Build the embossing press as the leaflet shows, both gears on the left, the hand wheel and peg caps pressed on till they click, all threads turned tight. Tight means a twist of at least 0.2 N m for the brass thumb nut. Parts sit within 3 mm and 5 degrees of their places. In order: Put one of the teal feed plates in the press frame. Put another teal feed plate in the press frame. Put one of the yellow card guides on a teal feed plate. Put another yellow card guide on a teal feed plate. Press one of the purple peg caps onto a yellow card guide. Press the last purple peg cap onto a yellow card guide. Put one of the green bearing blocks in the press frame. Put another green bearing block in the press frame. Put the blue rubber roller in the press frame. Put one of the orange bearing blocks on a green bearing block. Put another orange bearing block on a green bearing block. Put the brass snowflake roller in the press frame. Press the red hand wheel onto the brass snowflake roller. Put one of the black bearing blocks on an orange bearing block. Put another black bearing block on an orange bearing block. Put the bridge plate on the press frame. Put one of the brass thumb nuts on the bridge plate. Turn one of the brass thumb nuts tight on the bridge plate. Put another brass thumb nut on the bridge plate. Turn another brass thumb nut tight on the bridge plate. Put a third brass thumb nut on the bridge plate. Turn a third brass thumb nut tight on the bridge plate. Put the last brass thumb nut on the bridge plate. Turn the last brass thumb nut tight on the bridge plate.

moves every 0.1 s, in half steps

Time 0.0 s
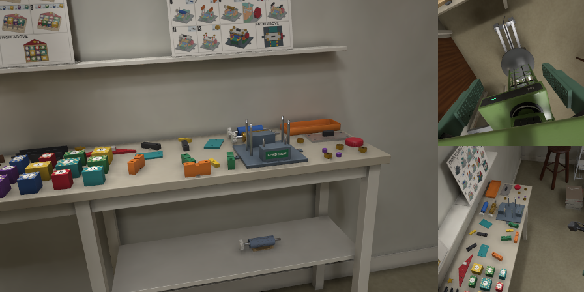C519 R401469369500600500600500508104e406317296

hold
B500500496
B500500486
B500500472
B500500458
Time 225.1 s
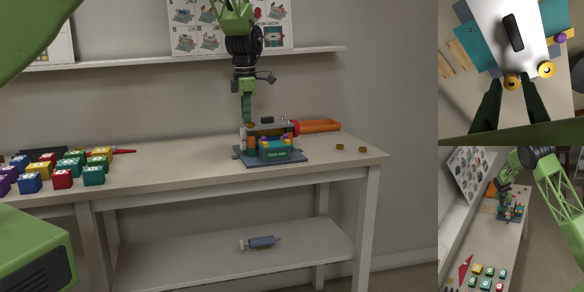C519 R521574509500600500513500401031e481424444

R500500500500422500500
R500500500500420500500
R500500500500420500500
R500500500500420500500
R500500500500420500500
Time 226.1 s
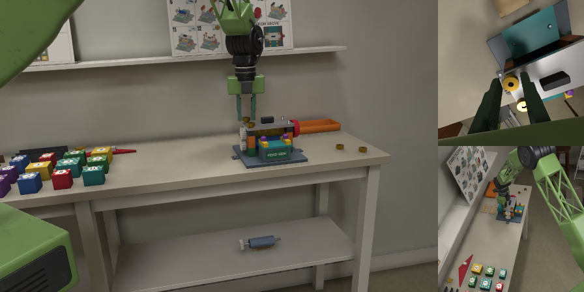C519 R521574509500600500600500507031e481424444

R500500500500422500500
R500500500500420500500
R500500500500420500500
R500500500500420500500
R500500500500420500500
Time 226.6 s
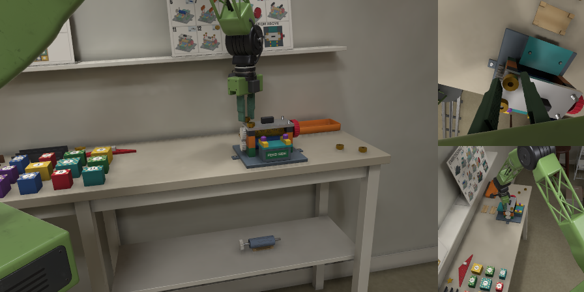C519 R521574509500600500568500573031e481424444

R500500500500420500500
R500500500500420500500
R500500500501422502500
R500500500501422502500
R500500500500420500500
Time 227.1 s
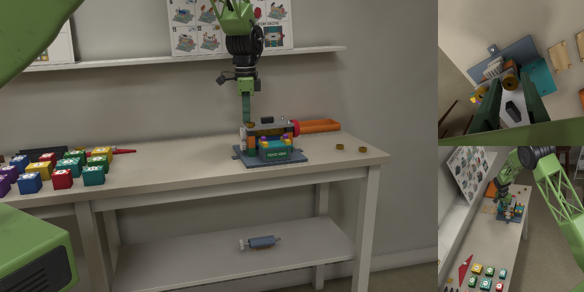C519 R521574509499600500500500600031e481424444

R500500500502420499469
R500500500500442500500
R502500499500474500500
hold
hold
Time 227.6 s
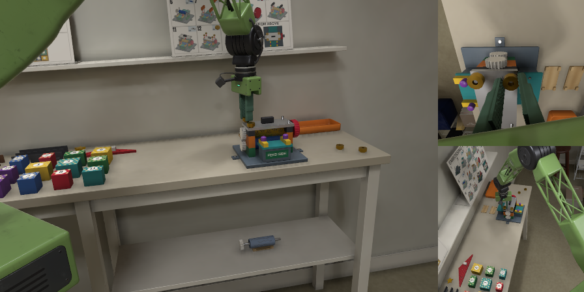C519 R521574508500600500459500591023e481424444

hold
hold
hold
R498500501500534500500
R498500501500568500500
R500500500500580500500
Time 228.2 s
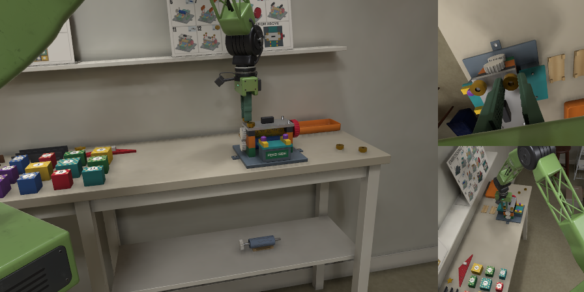C519 R521574508500600500490500599023e481424444

R500500500500582500500
R500500500500582500500
R498500501500582500500
R500500503500582500500
R500500503500582500500
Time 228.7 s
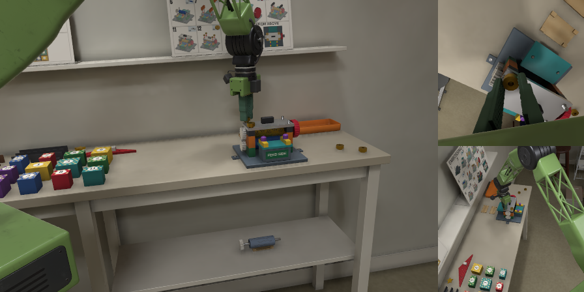C519 R521574508500600500562500578023e481424444

R500500503500580500500
R500500503500580500500
R500500503500582500500
R500500503500582500500
R500500503500582500500
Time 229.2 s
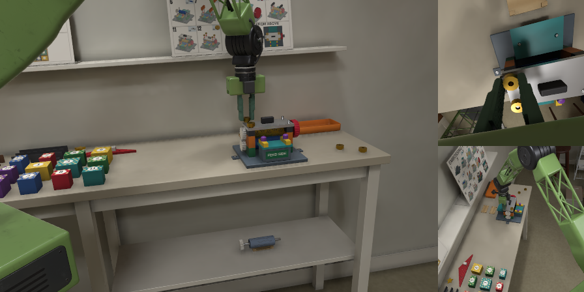C519 R521574508500600499599500513023e481424444

R500500503500580500500
R500500503500580500500
R500500503502582499500
R501500502502582499500
R501500502500582500500
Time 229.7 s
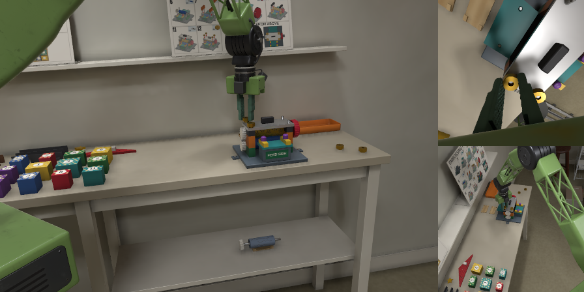C519 R521574508500600500580500440023e481424444

R501500502500582500500
R500500503500580500500
R501500502500580500500
R501500502500582500500
R501500502500582500500
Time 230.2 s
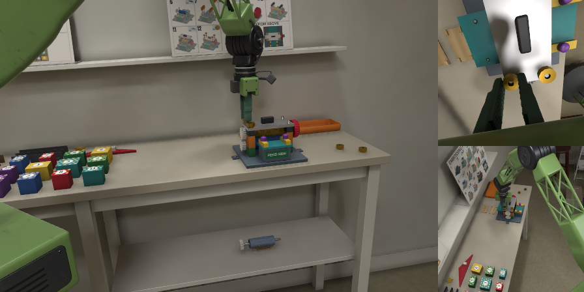C519 R521574508499600500516500401023e481424444

R501500502500580500500
R501500502499580498500
R501500502499582498500
R501500502500582500500
R501500502500582500500
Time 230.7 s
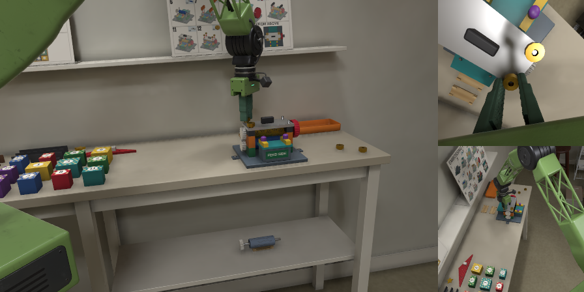C519 R521574508500600500443500418023e481424444

R501500502500582500500
R501500502500580500500
R501500502500580500500
R501500502500582500500
R501500502500582500500
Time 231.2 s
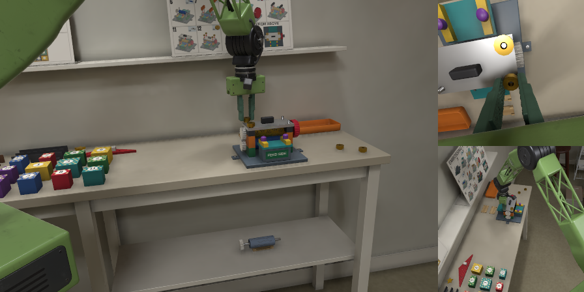C519 R521574508500600500402499481023e481424444

R501500502500580500500
R500500500500580500500
R500500500500570500510
R500500500500538500508
hold
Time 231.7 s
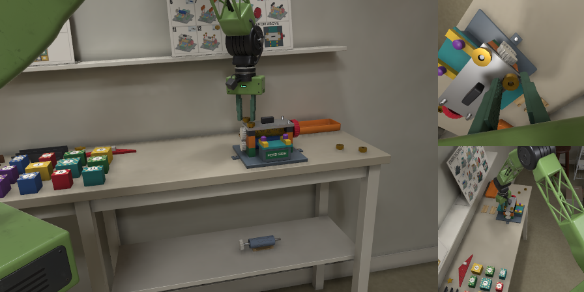C519 R521574509500600500406500535031e481424444

hold
hold
hold
R500500500500466500500
R500500500500434500500
R500500500500422500500
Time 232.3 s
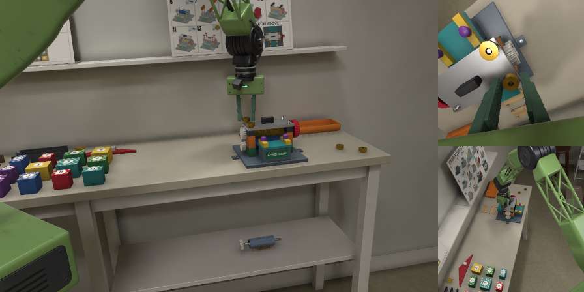C519 R521574509500600500400500504031e481424444

R500500500500420500500
R500500500500420500500
R500500500500420500500
R500500500500420500500
R500500500500420500500
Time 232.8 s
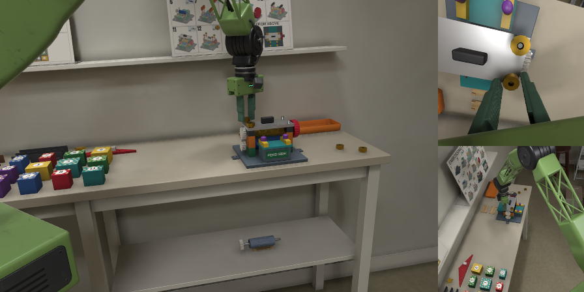C519 R521574509500600500425500434031e481424444

R500500500500420500500
R500500500500420500500
R500500500500420500500
R500500500501420502500
R500500500501422502500
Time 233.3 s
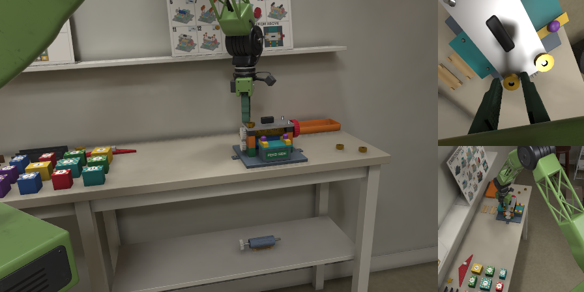C519 R521574509500600500491500400031e481424444

R502500499500422500500
R500500500500420500500
R500500500500420500500
R500500500500420500500
R500500500500420500500
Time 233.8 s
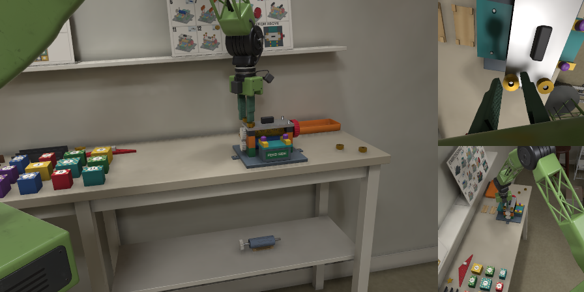C519 R521574508500600500562500421031e481424444

R500500500500420500500
R500500500500420500500
R500500500500420500500
R500500500500422500500
R500500500500422500500
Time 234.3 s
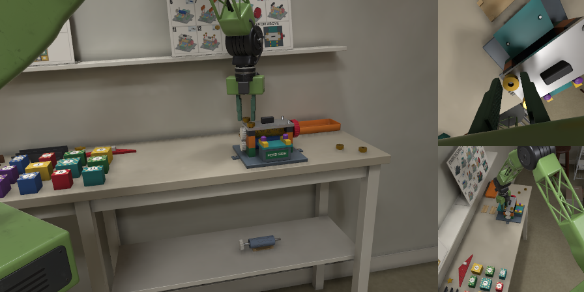C519 R521574508500600500599500485031e481424444

R500500500500420500500
R500500500500420500500
R500500500500420500500
R500500500500420500500
R500500500500420500500
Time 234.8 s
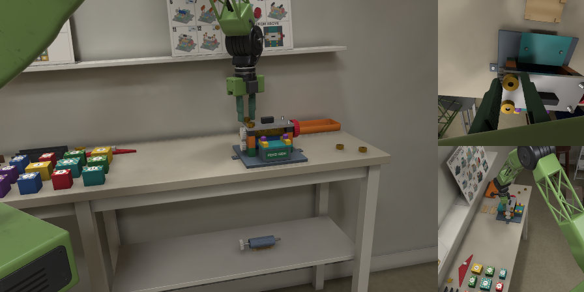C519 R521574508500600500582500557031e481424444

R500500500500420500500
R500500500500420500500
R500500500500422500500
R500500500500422500500
R500500500500420500500
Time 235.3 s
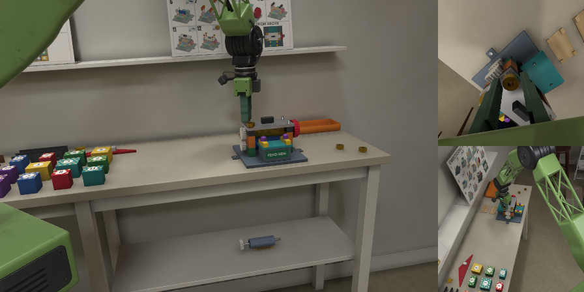C519 R521574509500600500521500598031e481424444

R500500500501420502500
R500500500501420502500
R500500500500420500469
R500500500500442500500
R500500500500474500500
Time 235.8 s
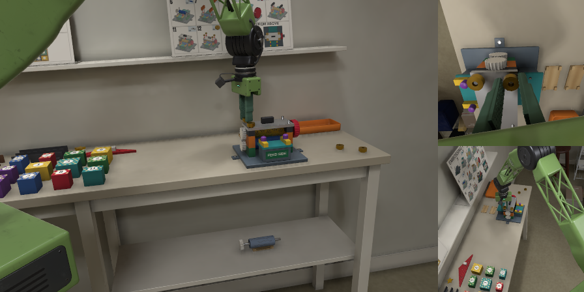C519 R521574508500600500459500591024e481424444

hold
hold
hold
R501498502500534500500
R501498502500568500500
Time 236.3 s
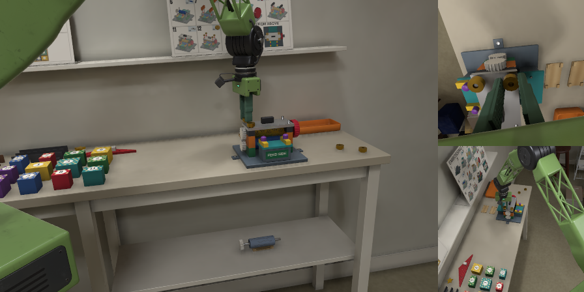C519 R521574508499600500474500597023e481424444

R501498502500582500500
R501498502500584500500
R501498502499584498500
R501498502499582498500
R501498502500582500500
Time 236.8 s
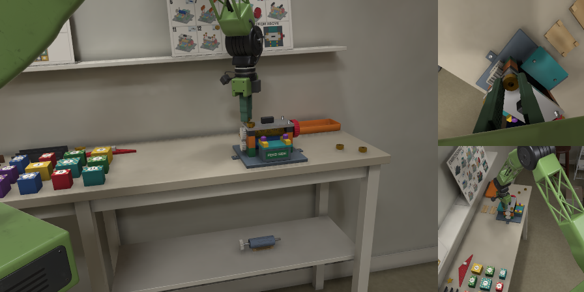C519 R521575508500600500548500588023e481424444

R501498502500584500500
R501498502500584500500
R501498502500582500500
R501498502500582500500
R501498502500584500500
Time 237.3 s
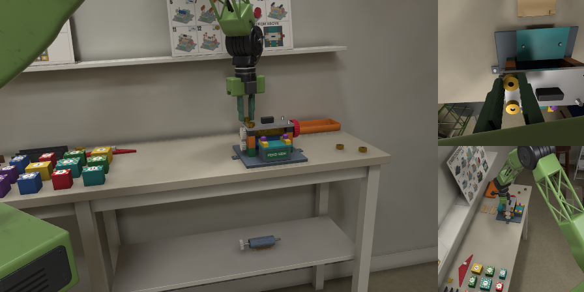C519 R521575508500600500596500529023e481424444

R501498502500584500500
R501498502500582500500
R501498502500582500500
R501498502500584500500
R501498502500584500500
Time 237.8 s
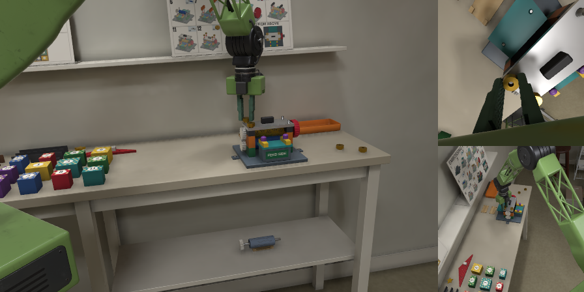C519 R521575508500600500589500454023e481425444

R501498502500582500500
R501498502500582500500
R501498502500584500500
R501498502499584498500
R501498502499582498500
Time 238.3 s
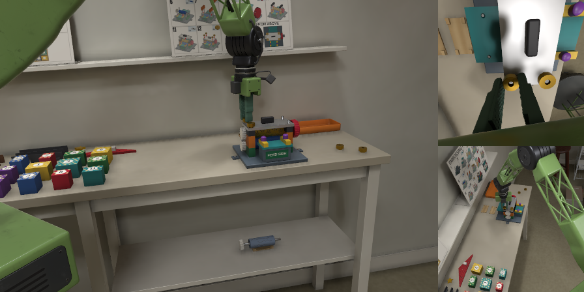C519 R521575508500600500532500405023e481425444

R501498502500582500500
R501500502500584500500
R501500502500584500500
R501500502500582500500
R501498502499582498500
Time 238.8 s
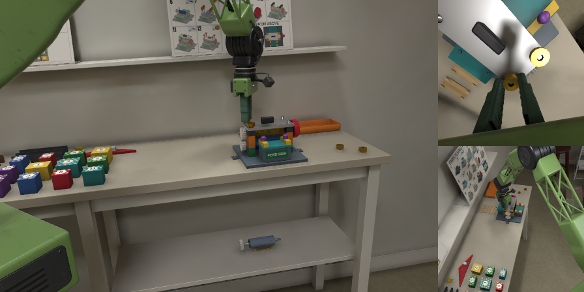C519 R521575508499600500457500410023e481425444

R501498502499584498500
R501498502500584500500
R501500502500582500500
R501500502500582500500
R501500502500584500500
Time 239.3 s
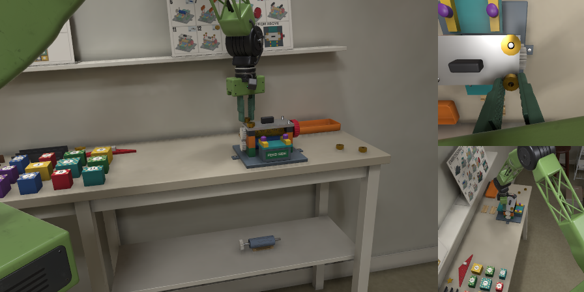C519 R521575508500600500406499465023e481425444

R501498502500584500500
R501498502500584500500
R501498502500582500500
R501498502500570500510
R501498502500540500508
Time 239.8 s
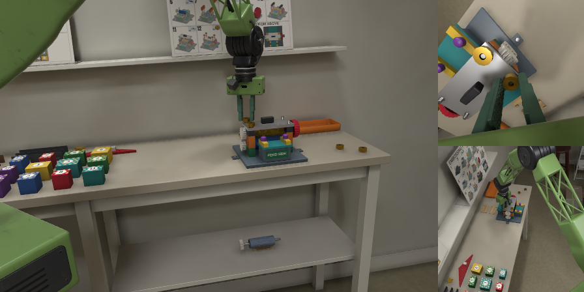C519 R521575509499600500406499533030e481425444

hold
hold
hold
hold
R499502498500466500500
R499502498500432500500
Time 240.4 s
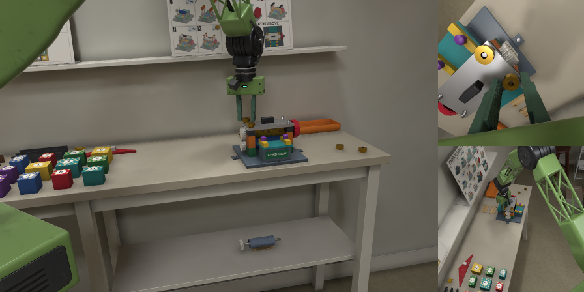C519 R521575508499600500402499519031e481425444

R500500500502420499500
R500500500502420499500
R500500500500420500500
R500500500500420500500
R500500500500420500500
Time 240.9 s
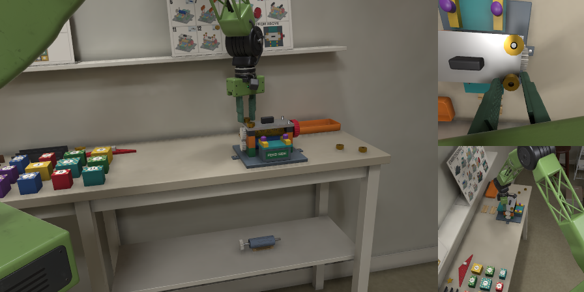C519 R521575508500600500416500446031e481424444

R500498500500422500500
R500500500500422500500
R500500500500420500500
R500500500500420500500
R500500500500420500500
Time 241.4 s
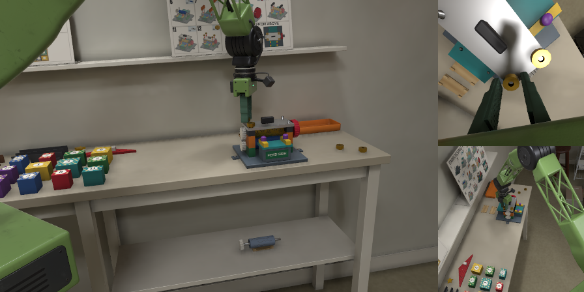C519 R521575508500600500476500403031e481424444

R500500500500420500500
R500500500500420500500
R500500500500420500500
R500500500500420500500
R500500500500422500500
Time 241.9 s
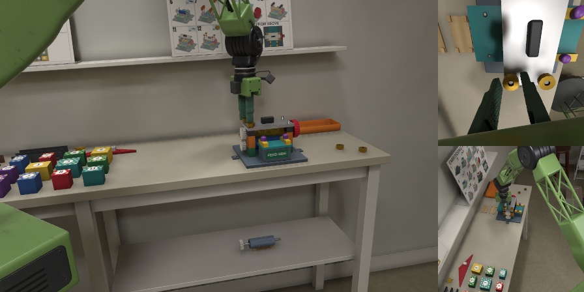C519 R521575508500600500549500413031e481424444

R500500500500422500500
R500500500500420500500
R500500500500420500500
R500500500500420500500
R500500500500420500500
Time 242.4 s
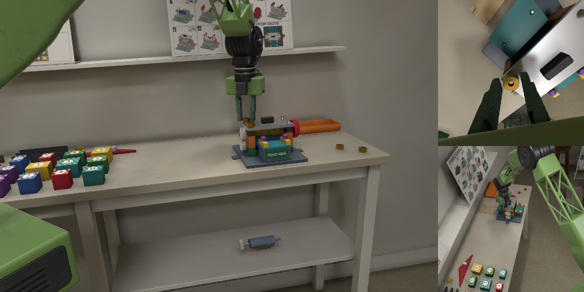C519 R521575508500600500595500470031e481424444

R500500500500420500500
R500500500500420500500
R500500500500420500500
R500500500500422500500
R500500500500422500500
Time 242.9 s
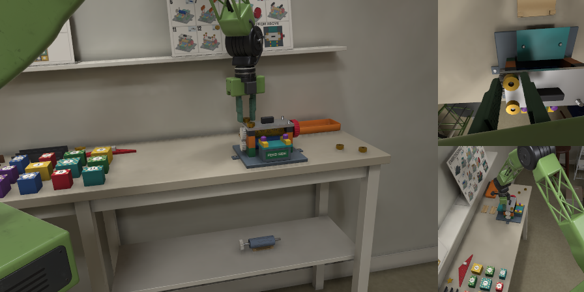C519 R521575508500600500590500543031e481424444

R500500500500420500500
R500500500500420500500
R500500500500420500500
R500500500500420500500
R500500500500420500500
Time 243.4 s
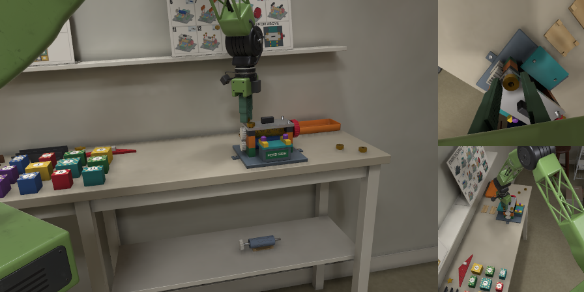C519 R521575508500600500536500593031e481424444

R500500500500420500500
R500500500500420500500
R500500500500422500500
R500500500500422500469
R500500500500442500500
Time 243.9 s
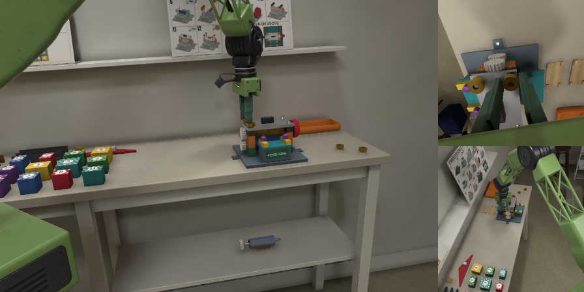C519 R521575508500600500464500593025e481425444

R500500500500474500500
R500500500500494500500
hold
hold
R500500500500534500500
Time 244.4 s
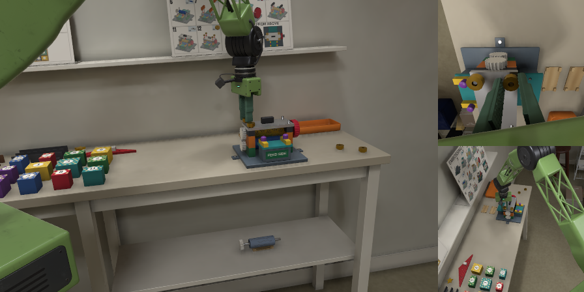C519 R521575508500600500461500592024e481425444

R500500500500568500500
R500500500500580500500
R500500500500582500500
R500500500500582500500
R500500500500582500500
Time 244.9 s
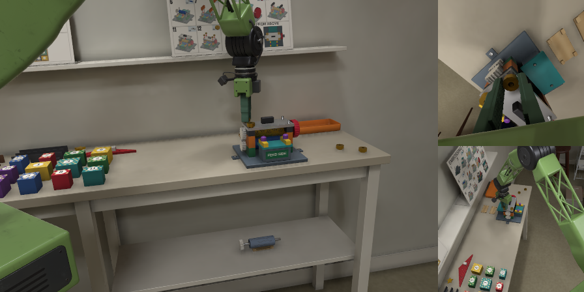C519 R521575508500600500535500594024e481425444

R500500500500582500500
R500500500500580500500
R500500500500580500500
R500500500500582500500
R500500500500582500500
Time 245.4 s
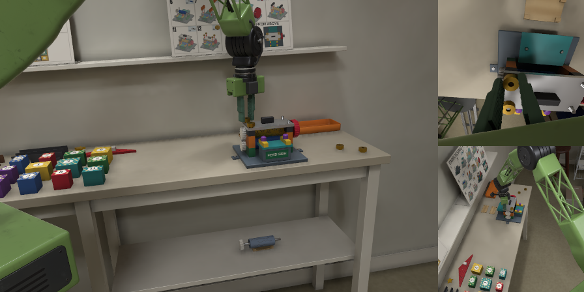C519 R521575508500600500591500542024e481425444

R500500500500580500500
R500500500500580500500
R500500500500582500500
R500500500500582500500
R500500500500582500500
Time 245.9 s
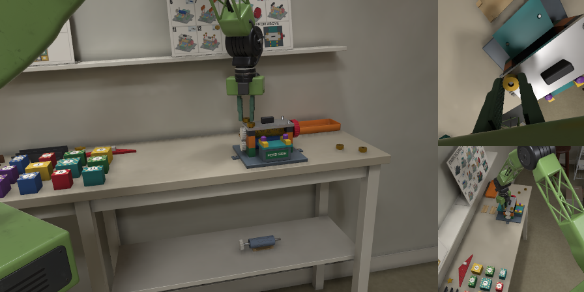C519 R521575508500600500595500468024e481424444

R500500500498582501500
R500500500498580501500
R500500500500580500500
R500500500500582500500
R500500500500582500500
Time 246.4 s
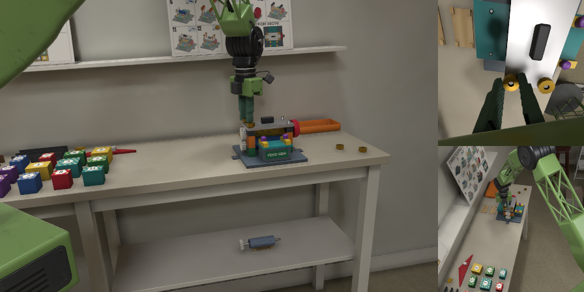C519 R521575508500600500545500411024e481425444

R500500500500582500500
R500500500500582500500
R500500500500580500500
R500500500500580500500
R500500500500582500500
